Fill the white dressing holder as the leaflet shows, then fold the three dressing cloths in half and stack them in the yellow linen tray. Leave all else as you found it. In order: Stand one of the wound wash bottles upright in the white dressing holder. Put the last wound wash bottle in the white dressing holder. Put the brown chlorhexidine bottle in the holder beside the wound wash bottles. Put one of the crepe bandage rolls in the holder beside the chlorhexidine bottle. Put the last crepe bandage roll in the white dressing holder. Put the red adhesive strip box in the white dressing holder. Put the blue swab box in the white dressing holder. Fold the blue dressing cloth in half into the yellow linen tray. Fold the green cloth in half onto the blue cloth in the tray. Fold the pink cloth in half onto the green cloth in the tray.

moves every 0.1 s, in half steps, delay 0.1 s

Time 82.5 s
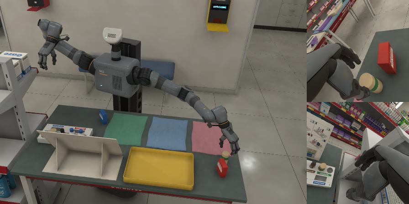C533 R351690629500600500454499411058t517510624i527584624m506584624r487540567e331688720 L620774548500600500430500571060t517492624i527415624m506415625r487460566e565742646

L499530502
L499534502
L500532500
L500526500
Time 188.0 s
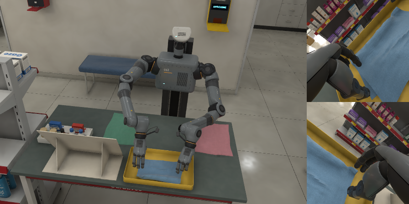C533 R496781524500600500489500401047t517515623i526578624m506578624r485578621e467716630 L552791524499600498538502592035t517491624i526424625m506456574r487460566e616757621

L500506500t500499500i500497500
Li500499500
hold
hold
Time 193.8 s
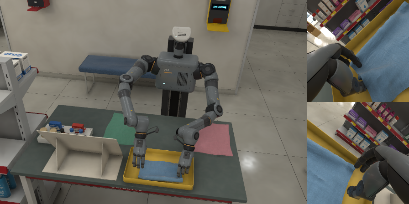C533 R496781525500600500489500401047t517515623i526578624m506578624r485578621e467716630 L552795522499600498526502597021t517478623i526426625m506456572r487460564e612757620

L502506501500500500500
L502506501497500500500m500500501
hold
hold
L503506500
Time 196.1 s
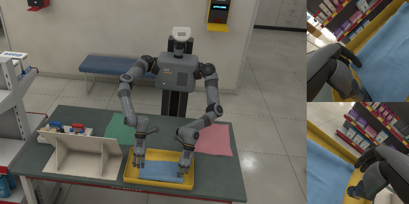C533 R496781525500600500489500401047t517515623i526578624m506578624r485578621e467716630 L552795522499600497526503596048t513505623i526425625m506456573r487460565e612758621

Li501490500
Li501493500
Li500494500
Li500495500
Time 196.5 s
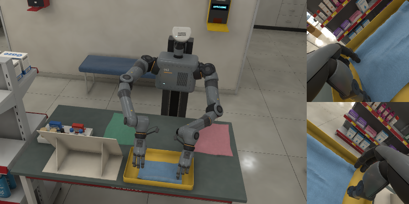C533 R496781525500600500489500401047t517515623i526578624m506578624r485578621e467716630 L552795522499600497526503596056t513505623i528409625m506456573r487460565e612758621

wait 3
Lt499507499
Lt499510498
hold
hold
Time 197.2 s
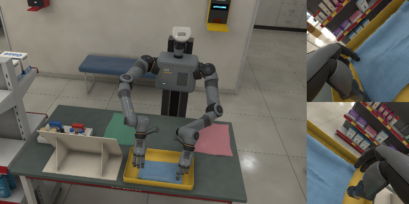C533 R496781525500600500489500401047t517515623i526578624m506578624r485578621e467716630 L552795522499600497526503596065t512511622i528404625m506456573r487460565e612758621

hold
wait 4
R502496501 L500492500
R500490503 L500480500
R499484504 L500464500
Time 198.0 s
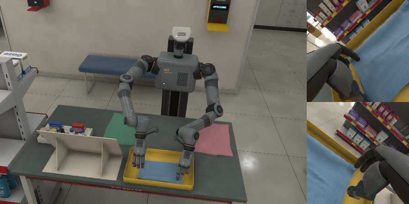C533 R496781525500600500489500401047t517515623i526578624m506578624r485578621e467716630 L553795522499600497526503597068t512514621i528404625m506456573r487460565e612758621

R501478506 L499452502
R502476510 L499444502
R502484507 L499460502
hold
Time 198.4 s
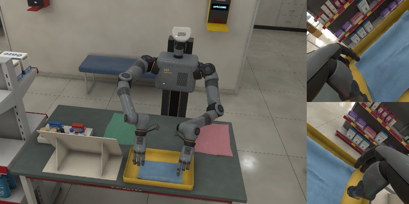C533 R496777526500600499489499401047t517515623i526578624m506578624r485578621e465714631 L553785522499600497526503596068t512514621i528404625m506456573r487460565e613755619

R500500500
L501500498
hold
hold
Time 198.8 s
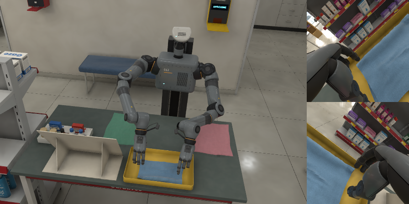C533 R496776526500600500489500401047t517515623i526578624m506578624r485578621e464713631 L553783522499600497526503596068t512514621i528404625m506456573r487460565e613755619

Li500499500m500500502
Lt501500501i500496500m500498516r500501508
Lt503499501i500496500m500481539r500497530
Lt505498501i501492498m500451546r498470552
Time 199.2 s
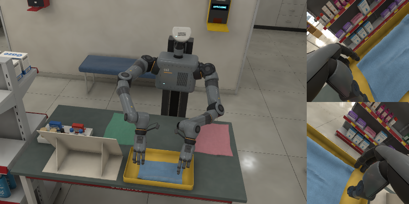C533 R496776526500600500489500401047t517515623i526578624m506578624r485578621e464713631 L553783522499600497526503596069t512515621i528402625m506457578r487460567e613755619

Li501494499m500442532r496442546
Lm500455511r495444525
Lm500480501r497466504
Lm500493500r499486498
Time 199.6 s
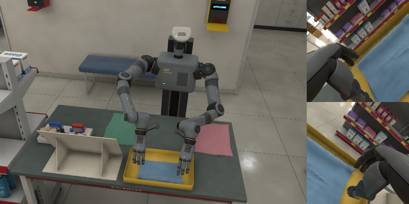C533 R496776526500600500489500401047t517515623i526578624m506578624r485578621e464713631 L553783522499600497526503596096t517513622i529394623m506400625r484411623e613755619

Lr499490498
R501498508t500497500i500503500m500503500r500503500 L499496507t500488502i500505501m500507500r500503499
R501496521 L498490519500498500500t500482502i499510501m500512500r501511500
R501490537 L495484535501496498500t500483502i499511501m500511500
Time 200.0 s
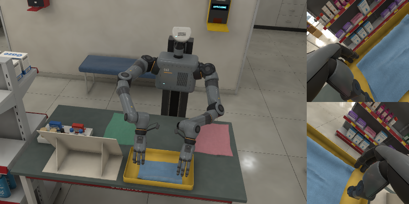C533 R496776527500600500489500401047t517515623i526579624m506579624r485579621e464713632 L553783523499600497526503596096t517510622i529396624m506395625r482397621e613755619

R503486554 L494476549503496500500t500487500i499512500m500512500r501511500
R503484569500502500500 L491468562503496500500t500495500i499511500m500512500r501511500
R503482585 L489462576503494500500t500494500i499511500m500512500r501510500
R497484596 L482462586504494498500t500493500i500501500m500499500r500502500
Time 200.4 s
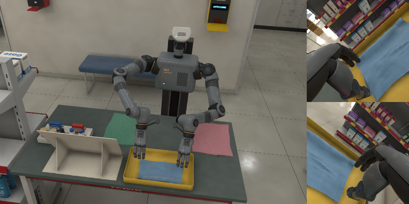C533 R497774538500600499489499401052t517513623i527581624m506581624r484581621e455708637 L551778532499600498523502597064t517492624i527411625m506411625r484413621e616758622

R485488597503502500500 L472468588504494498500t501482498i500504500m500500499r500500499
R472492591 L459478585503494500500t500499500m500503500r500502500
R460498581 L447492581t500493499i499508499m500508499
R449506575 L439500577501498498500t499508500i500502499m500504500
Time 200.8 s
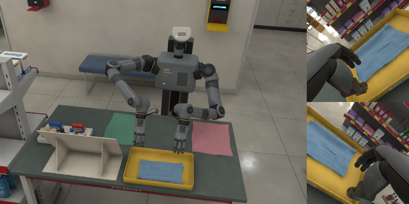C533 R494771558500600499487499401052t517513623i527581624m506581624r484581621e442702650 L546771551499600499518501598047t517480623i527417625m506415624r484417621e617763626

R443508572 L435506576501498498500i500499500e469512506
R440508573500500500500 L434506575i500498500
R442508571 L435506573500498500500
R442510571 L435508573
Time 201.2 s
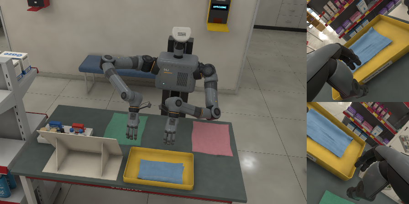C533 R482772574500600499487499401052t517512623i527581624m506581624r484581621e432699666 L532772568500600499516501599051t516487623i527419624m506420624r484419621e610766628

R442508571 L435508573500498500500
R443508570502498501500 L436506572500498500500e462496500
R441508568 L435506573500498500500e472476480
R441508568 L436506575e475462467
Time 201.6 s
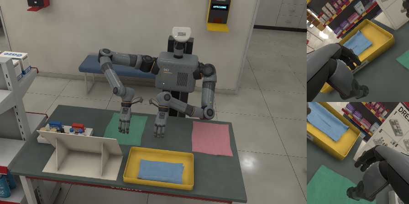C533 R469774590500600499488499401052t517512623i527581624m506581624r484581621e427696685 L518773584500600498514502599052t516488623i527419624m506420624r484419621e601768629

R443508570 L439506571502498501500e469456465
R443510570 L436508572502498501500e461454468
R446516569500500500500 L439512571502498501500e453452472
R450528568 L443524572500498500500e454452478
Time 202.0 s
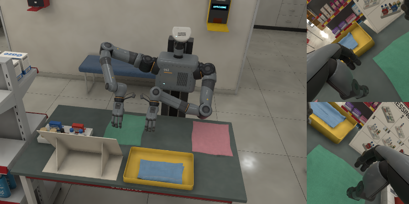C533 R457776605500600499488499401052t517512623i527581624m506581624r484581621e428693705 L504775600500600497513503599052t516488623i527419624m506419624r484419621e594759622

R455542564 L454542566e460456483
R464552556 L464552556503500500500e467462486
R476554545 L476552545e475468490
R483544533 L485544534e481472492
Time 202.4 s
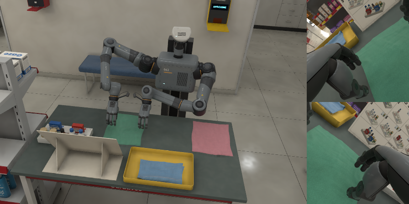C533 R447784620500600499488499401052t517512623i527581624m506581624r484581621e431690717 L493783614500600497512503599052t516488623i527419624m506419624r484419621e585749618

R487534525 L491534524e485482496
R493522515 L493520515e490494500
hold
hold
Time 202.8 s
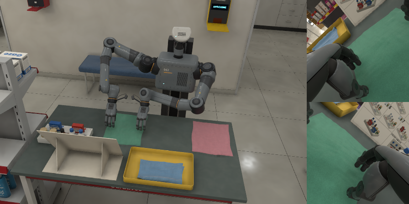C533 R444792625500600499488499401052t517512623i527581624m506581624r484581621e431690717 L490791620500600497512503599052t516488623i527419624m506419624r484419621e581745617

hold
hold
R497504503 L499506502500498500500
R496510505498500499500 L497512503
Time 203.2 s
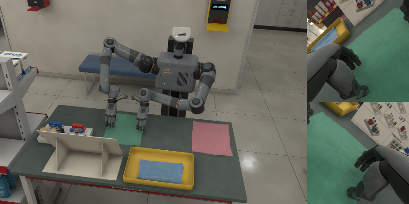C533 R444792625500600499488499401052t517512623i527581624m506581624r484581621e431690717 L490791620500600498512503599052t516488623i527419624m506419624r484419621e581745617

R497514503 L499512504
R499512502 L500512503
R500510500 L500510500
R500506500 L500508500
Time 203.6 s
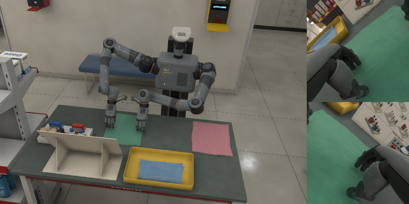C533 R443795626500600498488498401052t517512623i527581624m506581624r484581621e431691716 L490794621500600497511503599052t516488623i527419624m506419624r484419621e581746618

hold
hold
R500500500
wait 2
R500502500 L501502498
R502506501 L501504498
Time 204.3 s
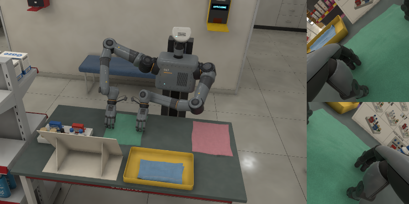C533 R443796626500600498488498401052t517512623i527581624m506581624r484581621e431691716 L490795621500600497511503599052t516488623i527419624m506419624r484419621e581747618

R502506501 L500506500
R500506500 L500508500
R500506500 L500508500
R500506500 Lt501500501m500499501
